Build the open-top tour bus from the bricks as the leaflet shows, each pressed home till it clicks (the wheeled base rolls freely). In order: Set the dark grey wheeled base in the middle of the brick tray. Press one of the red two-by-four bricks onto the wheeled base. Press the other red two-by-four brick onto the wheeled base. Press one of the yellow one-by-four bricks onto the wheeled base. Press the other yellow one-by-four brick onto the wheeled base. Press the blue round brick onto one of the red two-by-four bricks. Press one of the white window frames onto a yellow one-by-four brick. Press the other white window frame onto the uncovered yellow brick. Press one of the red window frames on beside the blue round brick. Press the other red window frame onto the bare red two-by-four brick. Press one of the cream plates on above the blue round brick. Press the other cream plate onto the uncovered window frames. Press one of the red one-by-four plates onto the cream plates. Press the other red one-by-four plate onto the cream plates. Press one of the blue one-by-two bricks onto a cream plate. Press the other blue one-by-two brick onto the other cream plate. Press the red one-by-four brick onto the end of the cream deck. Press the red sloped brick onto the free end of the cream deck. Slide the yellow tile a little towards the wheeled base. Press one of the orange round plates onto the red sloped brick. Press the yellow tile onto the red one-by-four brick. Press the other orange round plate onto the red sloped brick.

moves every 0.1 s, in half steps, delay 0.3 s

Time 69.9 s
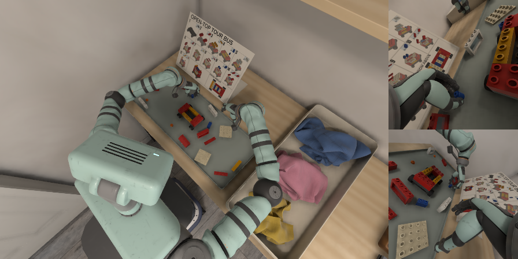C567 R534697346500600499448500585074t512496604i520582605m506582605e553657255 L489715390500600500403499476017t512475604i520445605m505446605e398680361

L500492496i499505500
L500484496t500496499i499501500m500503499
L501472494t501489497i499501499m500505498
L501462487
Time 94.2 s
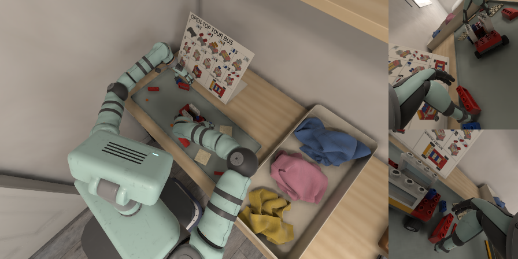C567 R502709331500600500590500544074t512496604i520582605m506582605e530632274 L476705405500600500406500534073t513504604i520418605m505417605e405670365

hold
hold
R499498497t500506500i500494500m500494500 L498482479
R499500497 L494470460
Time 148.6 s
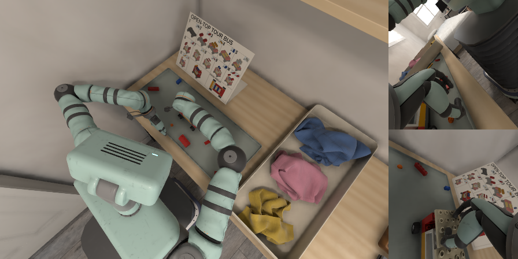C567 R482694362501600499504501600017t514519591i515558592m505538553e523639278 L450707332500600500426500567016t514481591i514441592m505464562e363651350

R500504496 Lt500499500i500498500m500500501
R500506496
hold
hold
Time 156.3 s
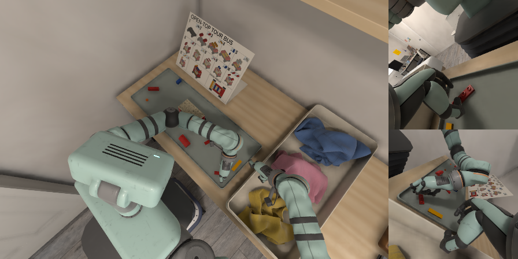C567 R556692278499600503450497586024t513514591i514564591m505536562e566639186 L523715281499600497514503599015t514479590i514441591m505463563e466680337

hold
Rt500505500i500495501 L498514499
L497530501
Ri500495500 L497528501
L497518501
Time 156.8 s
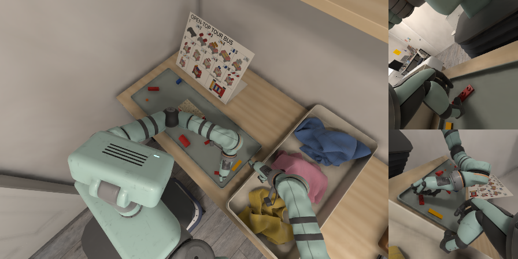C567 R555692278499600503450497586024t513514591i514564591m505536562e566639186 L523714281499600497514503599015t514479590i514441591m505463563e465680337

L498510499
Rt500498499i500498499 L496504498
Rt501501499i501496499m500500499
Rt500499500i500499500m500501500 L497500501
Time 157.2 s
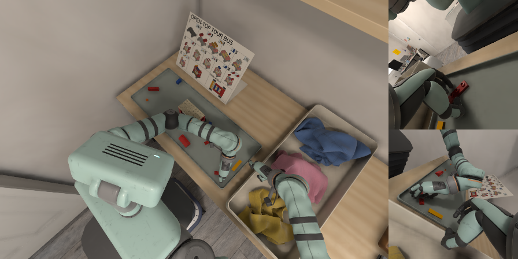C567 R555692278499600503450497586016t513519591i514559592m505536562e566639186 L523720281499600497514503599015t514479590i514441591m505463563e465683336

Rt500503500i500498500m500500499
Rt500501501i499502501m500500501
Rt500501500 Lt501498500i500502500
Lt501495500i500505500
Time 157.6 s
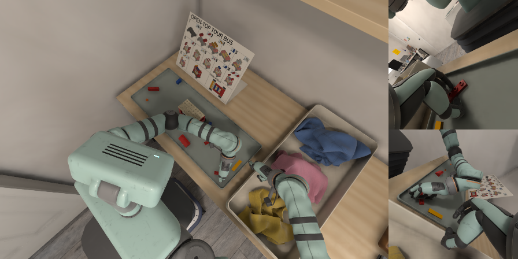C567 R555692278499600503450497586015t514519590i514556591m505537562e566639186 L523721281499600497514503599014t514479590i514441591m505463563e464683336

Ri500501500
L496500498i501504500
Li500504500
Li500504501
Lt500498501i500504501
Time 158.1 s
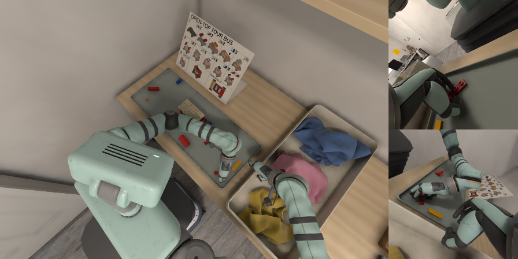C567 R555692278499600503450497586015t514520590i514558592m505537563e566639186 L523721281499600497514503599010t514476590i514445591m505464563e464683336

Lt500497500i500505500
Lt500501500i500501500
Lt500498498i500503498m500500499
Lt500495497i501506497m500500497
Lt500493497i501507497
Lt501493498m500500497
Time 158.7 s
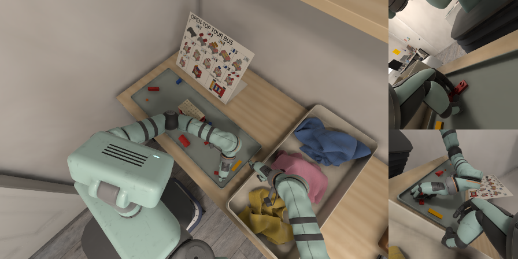C567 R555692278499600503450497586015t514520590i514558592m505537563e566639186 L523721281499600497514503599006t515474591i515449592m505464562e464684335

Lm500500497
Li501507497
Lm500500497
hold
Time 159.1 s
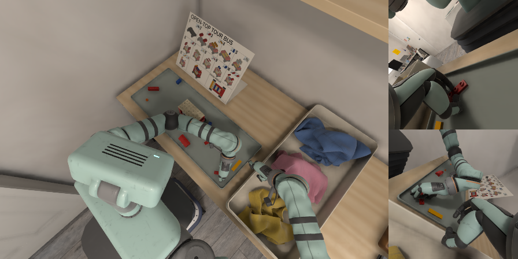C567 R555692278499600503450497586015t514520590i514558592m505537563e566639186 L523721281499600497514503599005t514474590i515449591m505463559e464684335

hold
Lm500500498
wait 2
L497498501m500499498
L497494501
L497488501
L497478501501498498500
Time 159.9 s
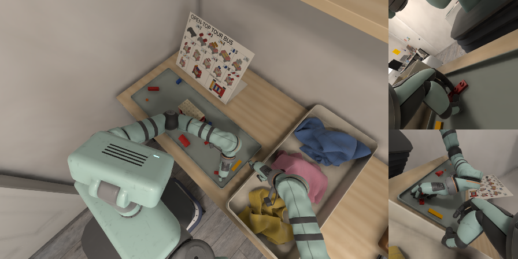C567 R555692278499600503450497586015t514520590i514558592m505537563e566639186 L523721281499600497514503599005t515474590i515450591m505463554e464684335

L496464505501488498500
L493456510500478500500
L490456517498472499500
L488458525500466500500
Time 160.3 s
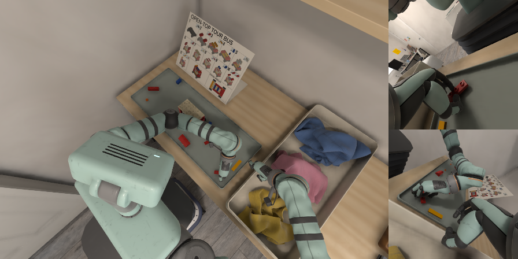C567 R555692278498600503450497586015t514520590i514558592m505537563e566639186 L523718281500600498512502599005t515474590i515450591m505462553e464682336

L487462529499464502500e467496533
L483466532500464500500
L481470535500464500500
L482474538500464500500
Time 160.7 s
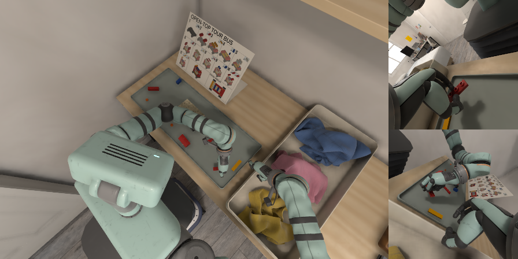C567 R555692278498600503450497586015t514520590i514558592m505537563e566639186 L522709286500600498489502599005t515474590i515450591m505462553e460679343

L482476538498464499500
L482476540500462500500
L482478540500464500500
L482480540500464500500
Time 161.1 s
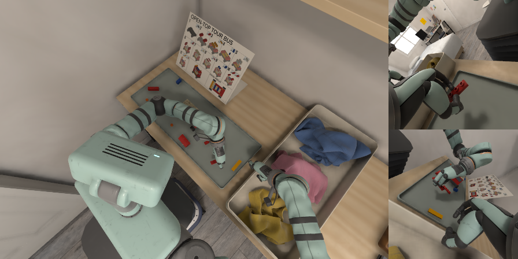C567 R555692278498600503450497586015t514520590i514558592m505537563e566639186 L518703294501600498462502592005t515474590i515450591m505462553e451677351

L481482542499464502500
L481484542499464502500
L481484542500464500500
L481484542500464500500
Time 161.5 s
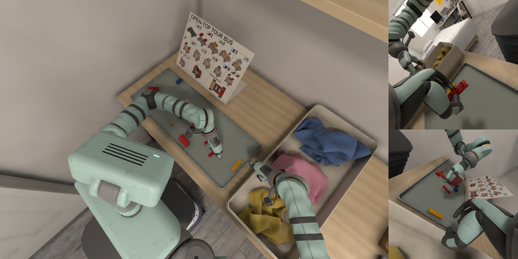C567 R555692278498600503450497586015t514520590i514558592m505537563e566639186 L515700302502600498440503580005t515474590i515450591m505462553e441674358

L481486542500464500500
L481486542500464500500e459492512
L480486544500464500500
L480488544502464501500
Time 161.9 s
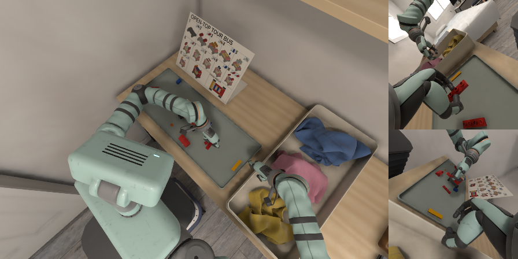C567 R555692278498600503450497586015t514520590i514558592m505537563e566639186 L511696312502600498418503558005t515474590i515450591m505462553e432671362

L481490542502464501500
L481490542500464500500
L480490544500464500500
L480490544500464500500
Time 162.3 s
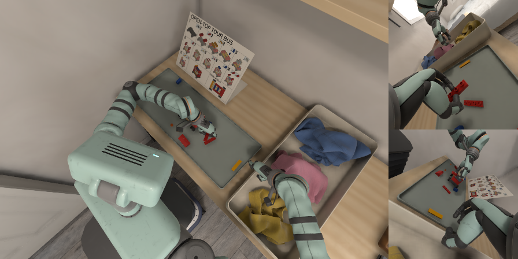C567 R555692278499600503450497586015t514520590i514558592m505537563e566639186 L508694321502600499407502536005t515474590i515450591m505462553e423668365

L481492542500464500500
L481492542502464501500
L481492542502462501500
L481494542500464500500
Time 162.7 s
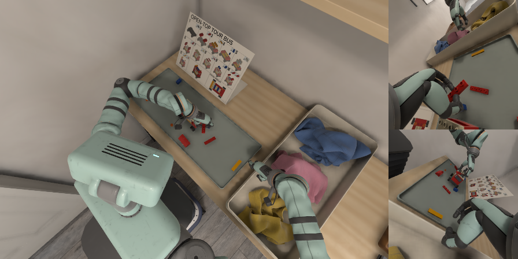C567 R555692278499600503450497586015t514520590i514558592m505537563e566639186 L504693331502600499400502509005t515474590i515450591m505462553e415664367

L480496544501464498500
L480496544502464501500
L481496542502464501500
L483498543500462500500
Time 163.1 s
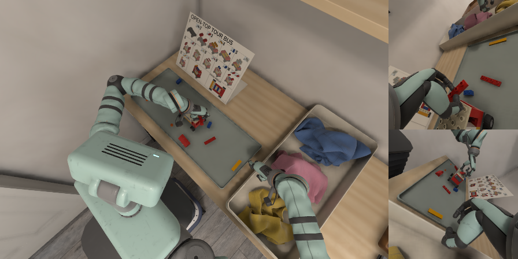C567 R555692278499600503450497586015t514520590i514558592m505537563e566639186 L499692342502600500403502477005t515474590i515450591m505462553e409660367

L482500544500462500500
L481502542502464501500
L482508534502470501500
L487512527500476500500
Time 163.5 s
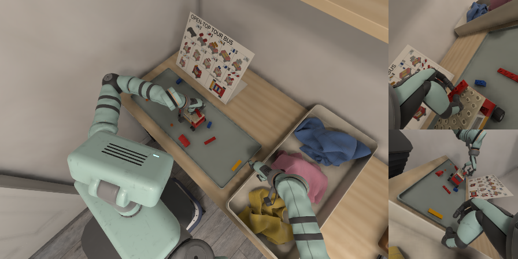C567 R555692278499600503450497586015t514520590i514558592m505537563e566639186 L495692352502600501413502451005t515474590i515450591m505462553e405657367

L493506515501484498500
L497500503
hold
hold
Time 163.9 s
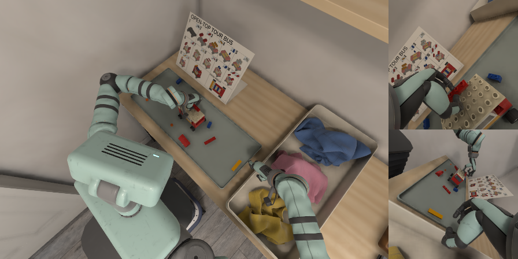C567 R555692278499600503450497586015t514520590i514558592m505537563e566639186 L493694359502600501426502433005t515474590i515450591m505462553e403656367

hold
hold
L499498497
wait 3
L497500501498502504500
L497504503496502505500
L497506503
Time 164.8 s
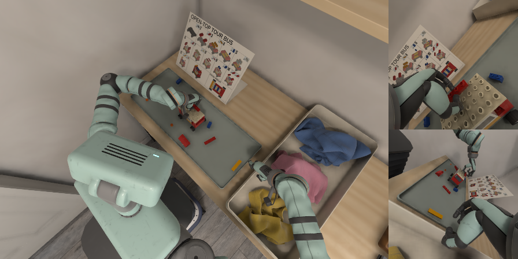C567 R555692278499600503450497586015t514520590i514558592m505537563e566639186 L493694359502600502426503432005t515474590i515450591m505462553e403656367

L497504501
L496502498
L497502497
hold
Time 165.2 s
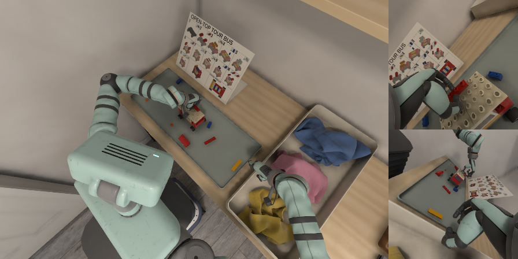C567 R555692278499600503450497586015t514520590i514558592m505537563e566639186 L492696360500600500426500433005t515474590i515450591m505462553e403656367

hold
L498496499
L498492499
L498492499500502500500
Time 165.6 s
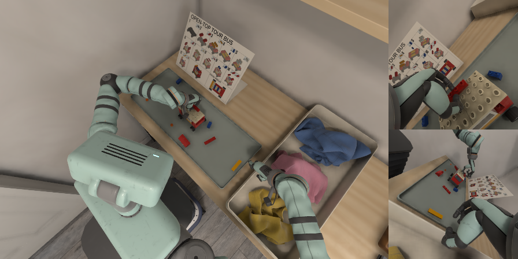C567 R555692278499600503450497586015t514520590i514558592m505537563e566639186 L492696359500600500426500433005t515474590i515450591m505462553e403657367

L498496499500504500500
L498502499
hold
L501500498
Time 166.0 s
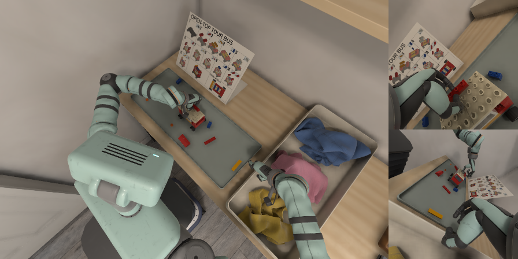C567 R555692278499600503450497586015t514520590i514558592m505537563e566639186 L492696360500600500425500433005t515474590i515450591m505462553e403656367

hold
L498498499
hold
hold
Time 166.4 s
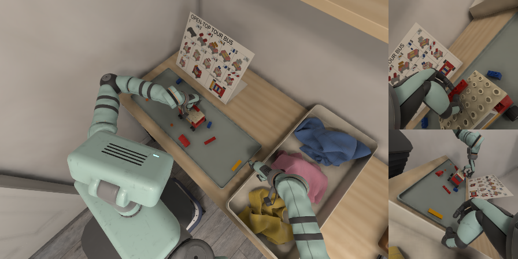C567 R555692278499600503450497586015t514520590i514558592m505537563e566639186 L492696359500600500425500434005t515474590i515450591m505462553e403657367

L498500499t500495498i501505498
Lt500498499i500501499
Lt500501500i500499500
L498498499t500502500
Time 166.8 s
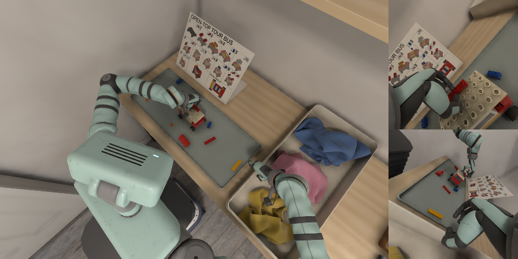C567 R555692278499600503450497586015t514520590i514558592m505537563e566639186 L492696360500600500425500434005t515474590i515450591m505462553e403657367

Lt500503500i500498500
L499496497t500503501i500497500
L499494497t499506501i499494500m500500502
L498492499t499506501m500500505
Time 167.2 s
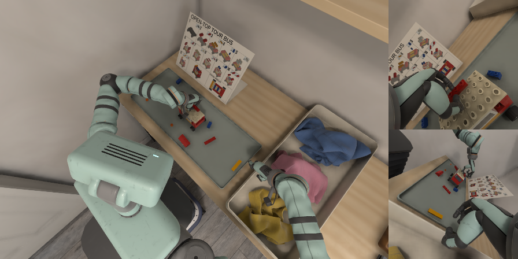C567 R555692278499600503450497586015t514520590i514558592m505537563e566639186 L492696360500600500425500434007t515475590i515448591m505462553e403657367

L498490499t499503500i499496500
L500486500t500499500m500500505
L505482503m500500505
L510482507t500499500m500501504
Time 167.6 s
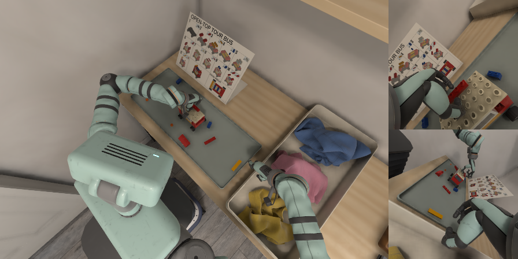C567 R555692278499600503450497586015t514520590i514558592m505537563e566639186 L492696360500600500425500434016t514481591i514443591m505463556e403656367

L514488509m500501503
L516494509e520514500
L510498507
hold
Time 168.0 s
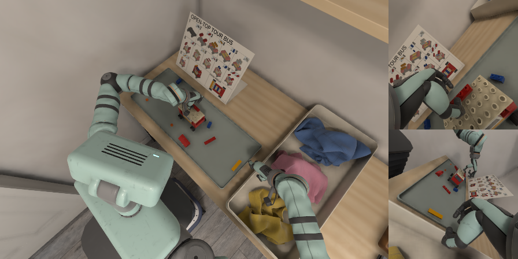C567 R555692278499600503450497586015t514520590i514558592m505537563e566639186 L494693361500600500425500434015t514480590i514441592m505463561e404655367

hold
hold
L499500497
L498504499
L496508498
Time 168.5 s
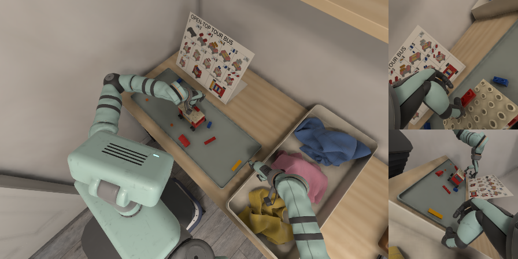C567 R555692278499600503450497586015t514520590i514558592m505537563e566639186 L496693362500600500425500434015t514480590i514441592m505464562e406657367

L496510498
L498510499
L498512499
L498514499
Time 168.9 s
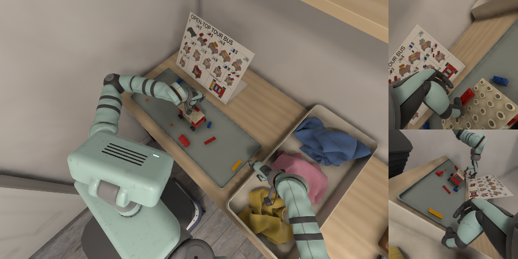C567 R555692278499600503450497586015t514520590i514558592m505537563e566639186 L496694362500600500425500434014t514479590i514441592m505464562e406658367

L499514502t500501502
Lt500502503
hold
hold
